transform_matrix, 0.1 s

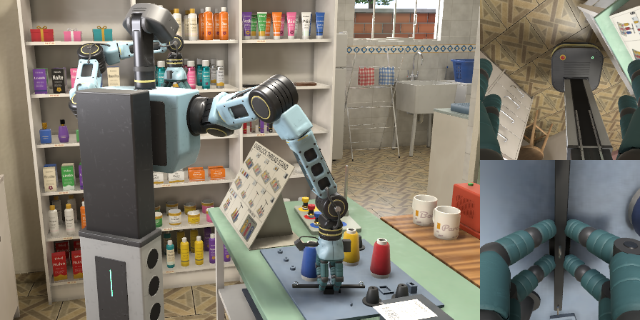R -20 -588 34, 0 0 -100, 90 43 0, 4, tips 19 -10 130, 19 11 130, -19 10 131, -19 -11 131. L 472 146 418, 0 0 -100, 0 -100 0, 112, tips 19 66 131, 19 -66 131, -19 -66 131, -19 66 131. Base. Camera -1237 -873 672, 89 39 -24, 40 -92 -1
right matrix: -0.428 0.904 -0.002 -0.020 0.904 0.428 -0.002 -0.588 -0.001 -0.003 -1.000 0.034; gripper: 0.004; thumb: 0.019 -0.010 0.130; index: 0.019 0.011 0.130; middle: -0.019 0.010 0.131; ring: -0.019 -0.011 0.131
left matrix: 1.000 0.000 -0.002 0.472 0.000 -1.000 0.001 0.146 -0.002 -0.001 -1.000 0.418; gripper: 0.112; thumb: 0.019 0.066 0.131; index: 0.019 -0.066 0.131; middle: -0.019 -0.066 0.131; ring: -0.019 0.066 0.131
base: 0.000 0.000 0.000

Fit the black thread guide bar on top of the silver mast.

right gripper: 0.000; thumb: 0.019 0.002 0.125; index: 0.019 -0.007 0.122; middle: -0.019 -0.010 0.121; ring: -0.019 0.007 0.121
left matrix: 1.000 0.000 -0.002 0.472 0.000 -1.000 0.000 0.146 -0.002 0.000 -1.000 0.418
